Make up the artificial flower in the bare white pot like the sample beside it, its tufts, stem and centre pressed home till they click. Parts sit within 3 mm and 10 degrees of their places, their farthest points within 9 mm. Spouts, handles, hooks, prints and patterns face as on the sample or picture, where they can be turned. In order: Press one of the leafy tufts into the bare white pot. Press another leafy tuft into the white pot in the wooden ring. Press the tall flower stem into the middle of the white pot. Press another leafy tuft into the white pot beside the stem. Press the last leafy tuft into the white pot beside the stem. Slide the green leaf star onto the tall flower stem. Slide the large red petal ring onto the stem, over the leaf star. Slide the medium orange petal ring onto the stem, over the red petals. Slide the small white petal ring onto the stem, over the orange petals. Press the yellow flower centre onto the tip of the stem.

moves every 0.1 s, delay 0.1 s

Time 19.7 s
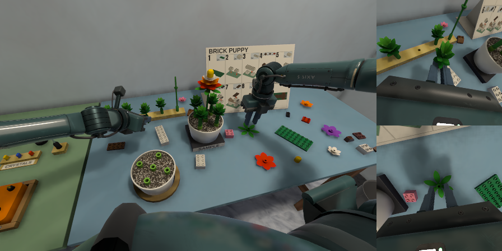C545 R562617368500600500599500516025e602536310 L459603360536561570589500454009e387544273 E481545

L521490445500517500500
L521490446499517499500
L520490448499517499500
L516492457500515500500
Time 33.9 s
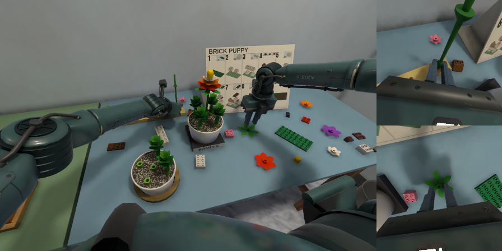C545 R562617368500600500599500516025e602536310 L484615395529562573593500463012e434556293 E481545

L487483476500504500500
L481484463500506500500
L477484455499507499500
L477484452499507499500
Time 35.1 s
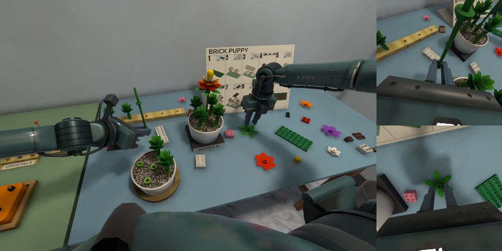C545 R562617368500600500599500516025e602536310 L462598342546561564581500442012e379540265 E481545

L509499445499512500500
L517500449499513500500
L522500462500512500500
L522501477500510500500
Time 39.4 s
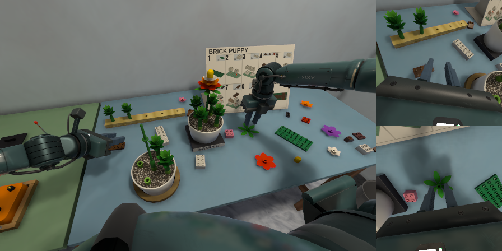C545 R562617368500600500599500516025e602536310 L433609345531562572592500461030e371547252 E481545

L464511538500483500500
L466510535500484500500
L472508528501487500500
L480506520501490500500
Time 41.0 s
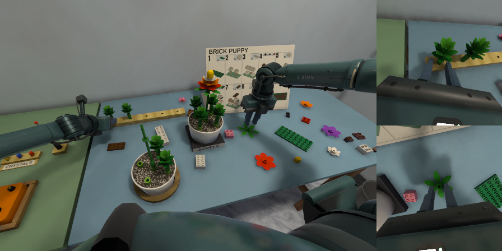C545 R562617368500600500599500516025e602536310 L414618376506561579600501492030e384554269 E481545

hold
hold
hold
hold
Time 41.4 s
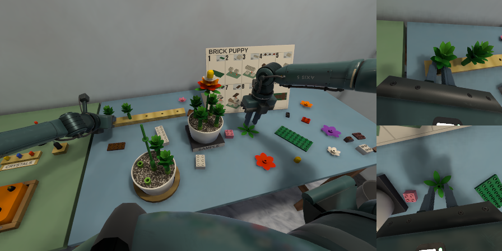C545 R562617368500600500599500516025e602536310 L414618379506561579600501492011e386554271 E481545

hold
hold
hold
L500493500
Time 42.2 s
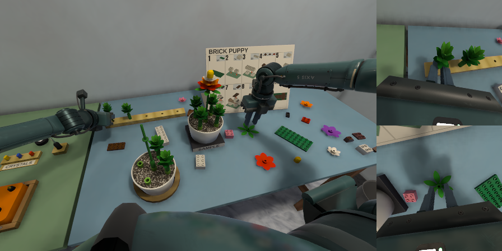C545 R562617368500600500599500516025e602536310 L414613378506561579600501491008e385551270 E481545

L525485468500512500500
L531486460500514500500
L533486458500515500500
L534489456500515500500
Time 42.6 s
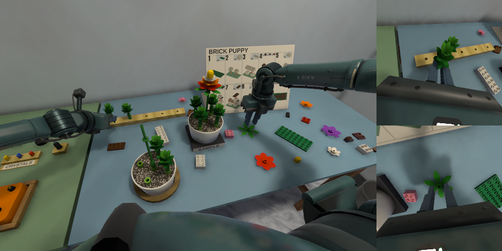C545 R562617368500600500599500516025e602536310 L424607366518561577597501477008e378546263 E481545

L534490455500515499500
L534492454500514499500
L534493454500514500500
L534493455499515500500
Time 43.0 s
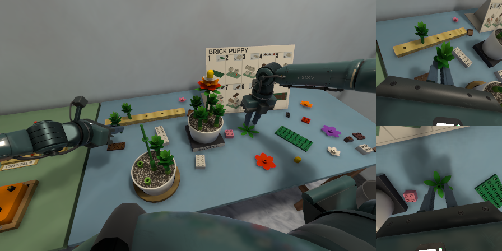C545 R562617368500600500599500516025e602536310 L438602347534561571590500457008e372543255 E481545

L534492455499516500500
L534492455500516500500e495487491
L532493457500516500500
L525493465500513499500
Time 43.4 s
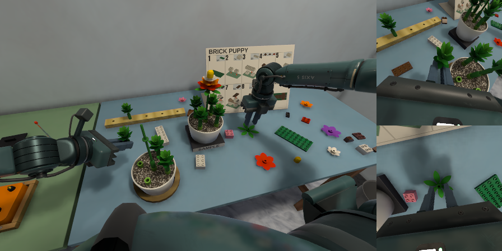C545 R562617368500600500599500516025e602536310 L452599327549562562578501438008e370539250 E481545

L518495475500510499500
L510498487
hold
hold
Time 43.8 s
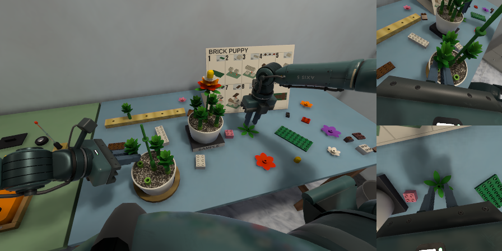C545 R562617368500600500599500516025e602536310 L460597316558561554568500427008e369536249 E481545

hold
L500504500
L500509500
L500510500
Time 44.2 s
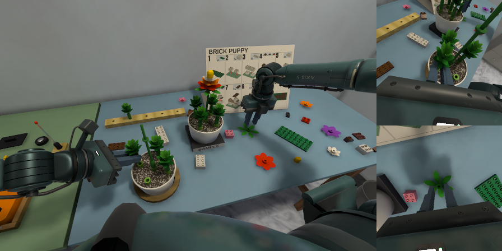C545 R562617368500600500599500516025e602536310 L460599316558561554568500427008e369537249 E481545

L500509500
L500508500
L499508500
L499508501
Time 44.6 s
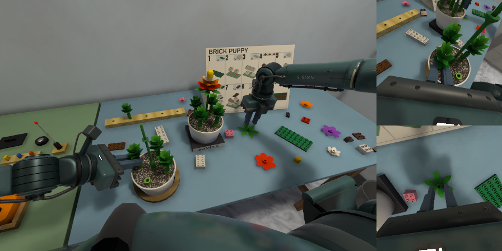C545 R562617368500600500599500516025e602536310 L460602316558561554568500427009e369541249 E481545

L500508500
L500508500
L499509500499500501500
hold
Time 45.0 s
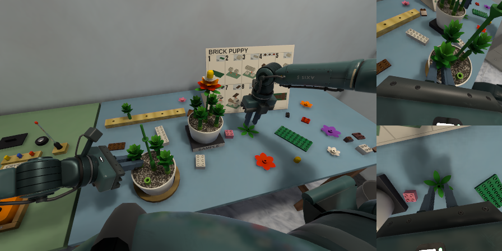C545 R562617368500600500599500516025e602536310 L460604317558561555568500427011e369543249 E481545

hold
L500505500
L500501501499500501514
L500500501
hold
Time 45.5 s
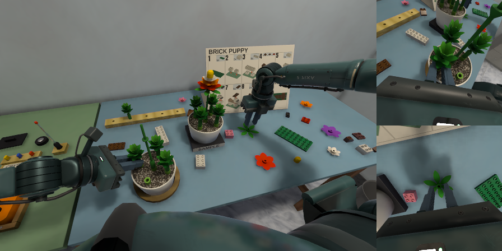C545 R562617368500600500599500516025e602536310 L460604316558561554568501427012e370542249 E481545

L500499500
L499499499
L493498494
L487497490500499500504
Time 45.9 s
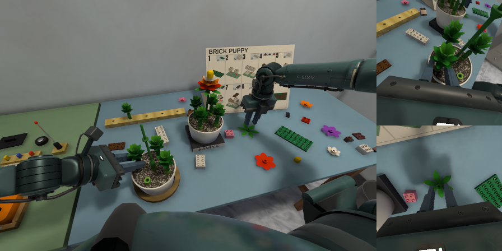C545 R562617368500600500599500516025e602536310 L460603316557562554568500427026e370542249 E481545

L483498496500498500500
L480501508500495500500
L477504524500491500500
L474507536499488500500
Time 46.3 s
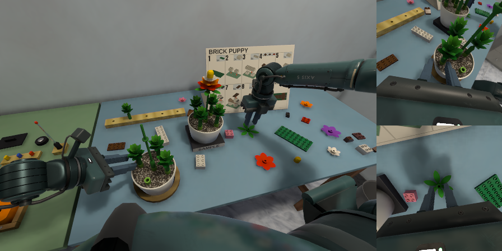C545 R562617368500600500599500516025e602536310 L454603315556562555570500428030e367540244 E481545

L473509543500487500500
L474510546500486500500e507511516
L478512548500486500500e511512523
L483512550500486500500
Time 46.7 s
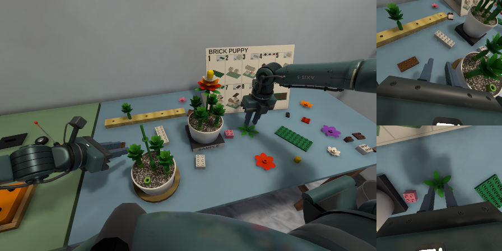C545 R562617368500600500599500516025e602536310 L442607333544562565583500444030e369543248 E481545

L485513550500485500500
L485512550500484500500
L483512549500485501500
L483511546500485501500
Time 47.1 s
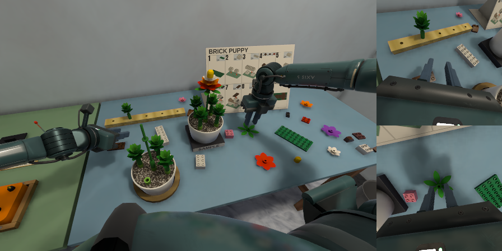C545 R562617368500600500599500516025e602536310 L435611354529562573593500463030e376550259 E481545

L486508537500488500500
L490506525500491500500
L494502514501495500500
hold
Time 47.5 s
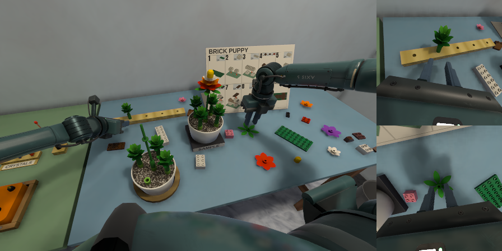C545 R562617368500600500599500516025e602536310 L429615370516562577598500480030e383554268 E481545

hold
hold
L502502507500500501500
L503505515
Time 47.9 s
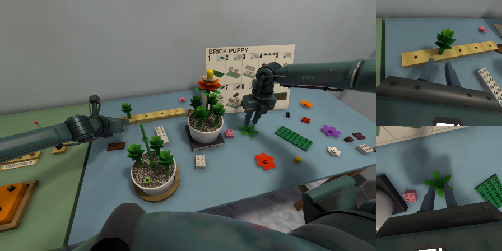C545 R562617368500600500599500516025e602536310 L429615371515561577598500481030e384555268 E481545

L505506520
L504505520
L503504517
L502504514500501500470
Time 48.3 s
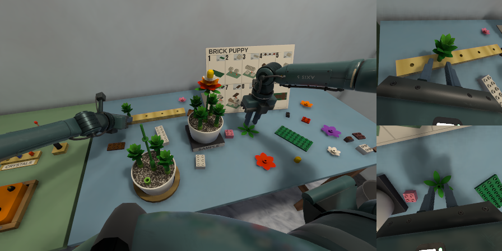C545 R562617368500600500599500516025e602536310 L430617378514562577598501481030e390555274 E481545

L502503508500500500500
hold
L500500500
hold
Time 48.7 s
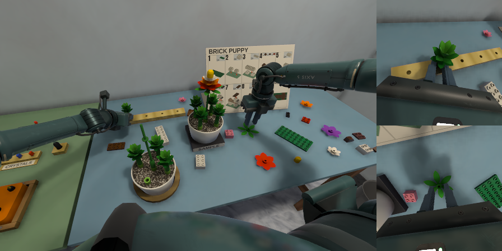C545 R562617368500600500599500516025e602536310 L431618382515562577598501481014e393555277 E481545

hold
hold
hold
hold
L500493500
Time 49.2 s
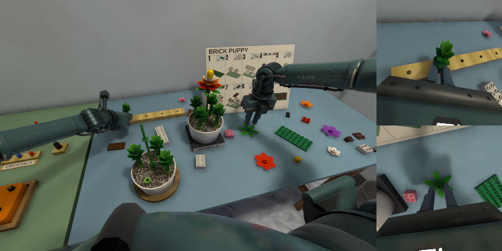C545 R562617368500600500599500516025e602536310 L431618382514562577598501481009e393555277 E481545

L500486499
L501483495500501500500
L503485488500502499500
L507489474500505499500
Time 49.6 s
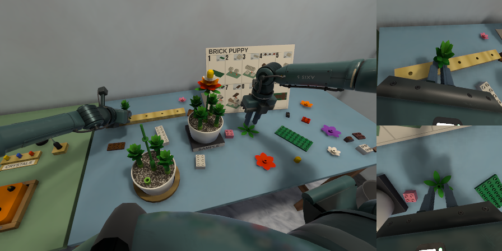C545 R562617368500600500599500516025e602536310 L431614382515562577598501481009e392552276 E481545

L510492461500508500500
L513494452500511500500
L514495448500511500500e475491472
L514495446500512500500e477491471
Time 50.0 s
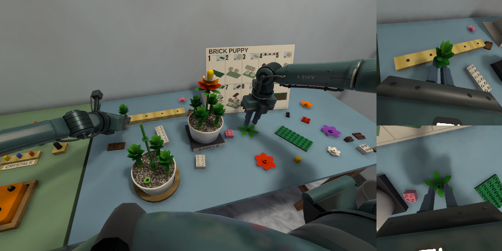C545 R562617368500600500599500516025e602536310 L435610367523561575596500470009e382550267 E481545

L513494445500512500500
L511495445499512500500
L511495445499512500500
L509495446500512500500
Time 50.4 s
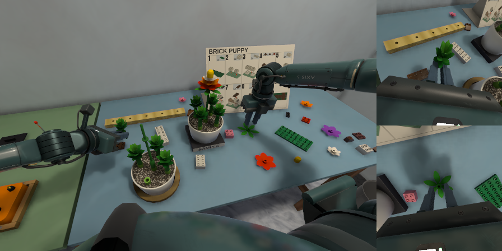C545 R562617368500600500599500516025e602536310 L440607344535562571589501455009e372547254 E481545

L507494445500513499500
L506494444500514499500
L508493446500515500500
L518492452500516500500
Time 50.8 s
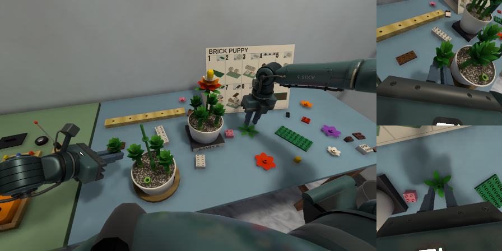C545 R562617368500600500599500516025e602536310 L443605320548561563579500439009e366542239 E481545

L531489461499517500500
L542489475499516500500
L547489488500514500500
L541491496500511500500e512494536
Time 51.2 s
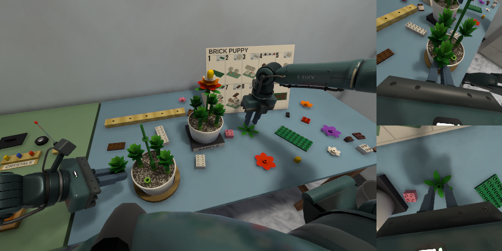C545 R562617368500600500599500516025e602536310 L455600304561562550563500423009e365535238 E481545

L529494499500507500500e511495528
L515496501e507499515
L505499501500501499500e502499505
L500500500
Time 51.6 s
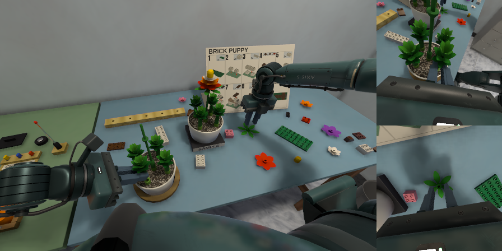C545 R562617368500600500599500516025e602536310 L468597303566562543554500416010e370534249 E481545

hold
R500502500
R499508497500501500500 L499504500
R498516495500502500500 L498509500
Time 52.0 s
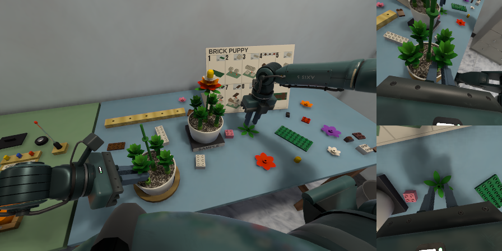C545 R562617368500600500599500516025e602536310 L468598303567561543554500416012e370533249 E481545

R499520496 L498510500
R499518498 L499509500
R500511499 L499508500
R500504499500500500476 L499508500
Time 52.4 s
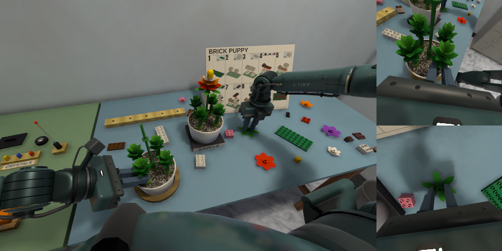C545 R561623366500600500599500514025e601538311 L468601303567561542554500416012e370537249 E481545

L500507500
R500500500500499500500 L500508500
L500508500
L500509500
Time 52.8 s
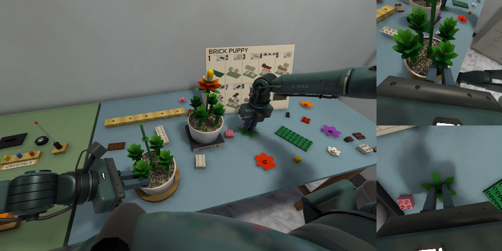C545 R561625366500600500599500515015e601538311 L468604303567561543554500416012e369540249 E481545

hold
hold
R499491498 L499505500
R497480494 L500502500499500501514
R492473483500501500500 L500501500
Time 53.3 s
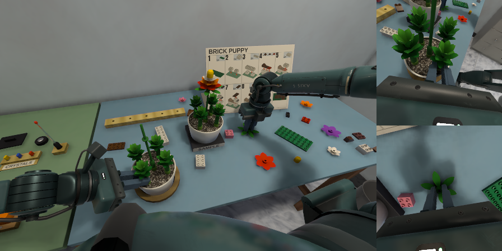C545 R561623365500600500599500515015e601538310 L467604303567561543554500416012e369539249 E481545

R487471471 L500499500
R484469464500501500500
R481469463500502500500 L499498499
R479470463499502500500 L491498495
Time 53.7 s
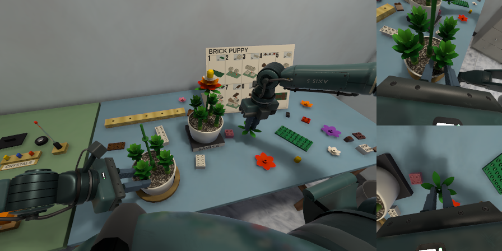C545 R555610353500600501599500514015e607535304 L467604303566562542554500416026e370539249 E481545

R477471463499502500500 L482498491500499500504
R475471464499502500500 L475499495500495500500
R472470466e496488503 L470501504500490500500
R469471468499502500500e492485508 L464502513500486500500
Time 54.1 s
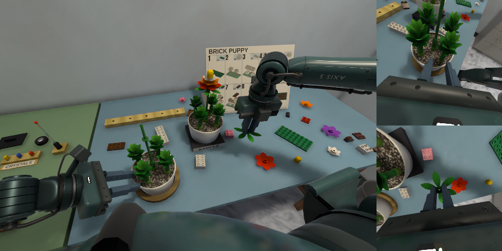C545 R545597338500600501599500511015e610533301 L459603301564562546558500418030e367536242 E481545

R466472471e485483514 L459501519500483500500
R463474475499502500500e478481519 L459492524500483500500
R460475480e473477521 L461483527500484500500
R457475484500502501500e466475522 L461474524500485501500
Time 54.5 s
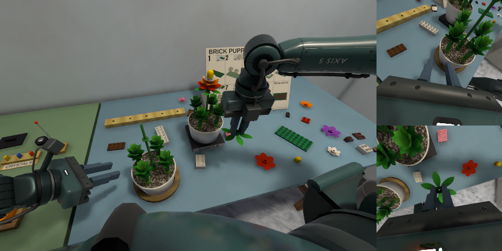C545 R530585326501600500600499508015e604526306 L442601309552561559575500434030e364537231 E481545

R455474487500502501500e462474521 L458470518500484501500
R455475490500502501500e459475519 L455469511500484500500e499496466
R454475493500502501500e457477516 L454472505500484500500e499506463
R454475495500502500500e456479513 L462479502500486500500
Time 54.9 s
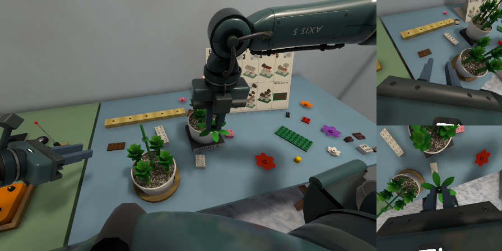C545 R511574321500600501600500505015e588515315 L424589316537562570589500454030e363533221 E481545

R454474497e455480510 L472485500500489500500
R455475499500502501500e457482506 L485492500
R457476500e460484503
R466481501500501501500
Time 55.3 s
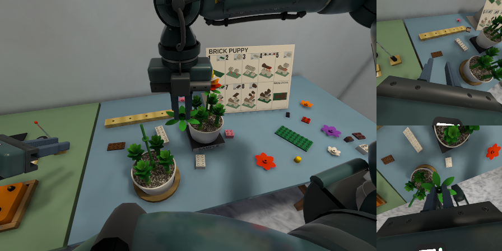C545 R491563320500600500600500502015e568506320 L414583316528562574594500465030e363535211 E481545

R476487501500501500500
R488494500
R496498500
hold
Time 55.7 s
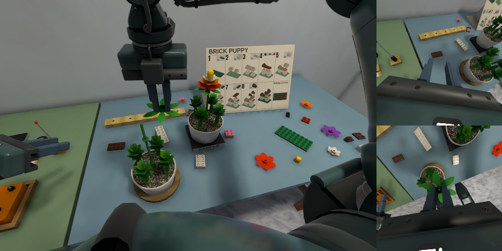C545 R483558320500600500600500501015e558503320 L414583316528562574594500465030e363535211 E481545

hold
R493500495
R485500489
R479500484
R478501483500501500500
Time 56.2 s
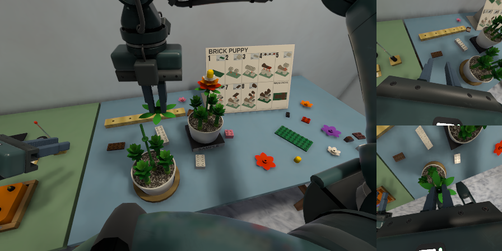C545 R480558318500600500600500501015e554502320 L414583316528562574594500465030e363535211 E481545

R482504486
R488507491e488497498
R494508496
R498509499
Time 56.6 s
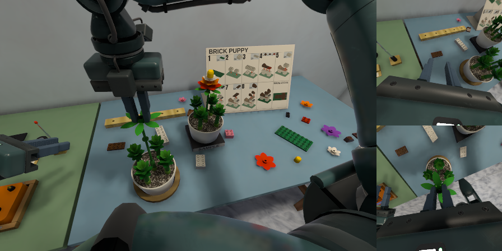C545 R472559313500600500600500500015e546501320 L414583316528562574594500465030e363535211 E481545

R500514500
R501519500
R501521500
R500519500
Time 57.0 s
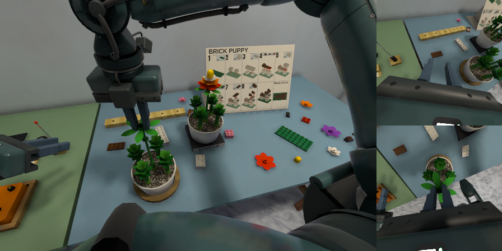C545 R471566312500600500600500500015e545503321 L414583316528562574594500465030e363535211 E481545

R500516500
R500513500
R500508500
hold
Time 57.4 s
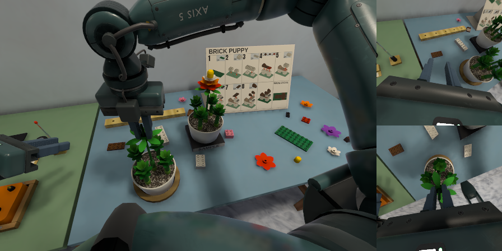C545 R471573312500600500600500500015e544506322 L414583316528562574594500465030e363535211 E481545

hold
R500500501500500500510
R500499501
hold
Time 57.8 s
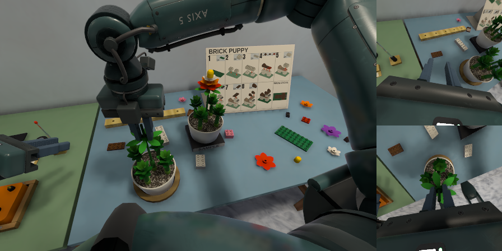C545 R471573312500600500600500500022e544506323 L414583316528562574594500465030e363535211 E481545

R500497501
R500491503500499500500
R500485507500498500500
R505487516500495500500
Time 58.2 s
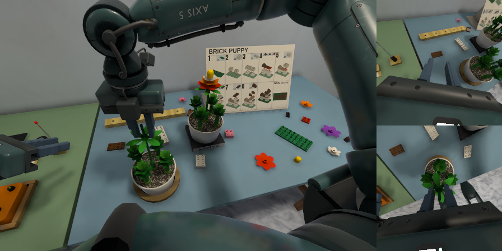C545 R472571313500600500600500501025e545506322 L414583316528562574594500465030e363535211 E481545

R514494523500492500500
R529502522500491500500e531505502
R542508517500492500500e542506500
R548511512500493500500
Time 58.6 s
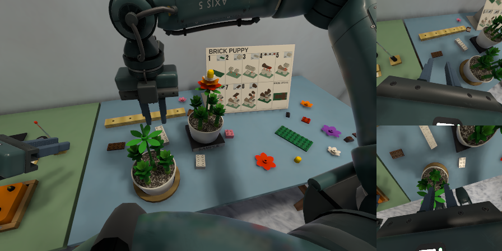C545 R480569322500600500599500512025e553507323 L414583316528562574594500465030e363535211 E481545

R550513508500494500500
R551515505500495500500
R550517503500496499500
R549519503500496499500e546515485
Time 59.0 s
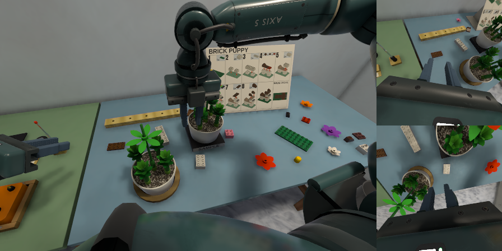C545 R502575325499600500598501521025e574512321 L414583316528562574594500465030e363535211 E481545

R548521503500496499500
R547522503500496500500
R546524503500497500500
R545526504500497499500
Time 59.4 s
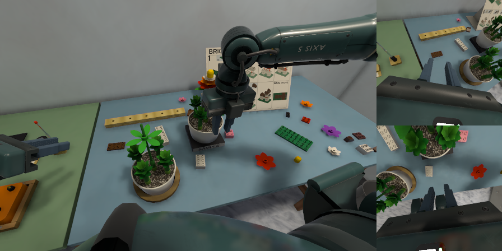C545 R522584326499600500596501526025e594521313 L414583316528562574594500465030e363535211 E481545

R545528504500496499500
R544529504500496500500
R543530503500496500500
R542531503500496499500
